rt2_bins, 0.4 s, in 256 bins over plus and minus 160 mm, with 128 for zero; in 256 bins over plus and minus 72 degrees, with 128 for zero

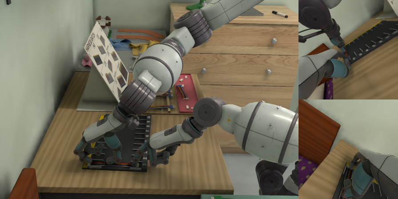R 732 243 8, -1 1 -100, 100 -6 -1, 26, tips 24 26 133, 25 90 134, 9 54 93. L 538 273 11, 5 0 -100, -100 4 -5, 0, tips 44 -96 117, 40 -143 146, 7 -50 81. Base. Camera 594 1237 697, -1 -91 -42, -100 0 3

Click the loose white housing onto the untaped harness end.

0 127 128 127 129 128 129 198 128 128 128 128 128 129 128 128 128 128 128 128 128 128 128 255 128 128 128 128 131 129 128 128 128 128 128 128
